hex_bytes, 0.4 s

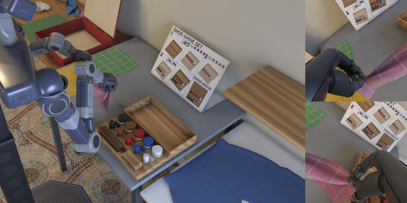R -174 1112 1286, -4 99 10, 79 -2 62, 0, tips 14 47 120, 24 43 123, 6 58 123, -10 43 56, -22 41 51. L -293 1114 1433, 5 100 -3, -77 2 -63, 0, tips 17 -39 124, 24 -51 126, 5 -49 124, -10 -43 56, -22 -41 51. Base. Camera 1290, 3 67 74, 100 -4 0

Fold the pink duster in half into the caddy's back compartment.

8048097C7800800800FFF8008008008008008008008008008008008008008008008057FA7C7800800800FFF8017F17F780280C7F880280E7FB800800800800800800800800800
